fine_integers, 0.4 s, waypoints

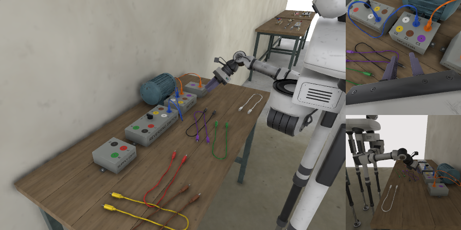R 655 -336 127, 55 46 -70, 66 -75 2, 30. Base. Camera 232 741 646, 44 -73 -52, -86 -52 0
65521,-33638,12716,-25097,-9559,-10661,3018,0,0,0

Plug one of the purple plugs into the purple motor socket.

62441,-23791,11509,-21409,-14312,-9030,3018,2,1,0
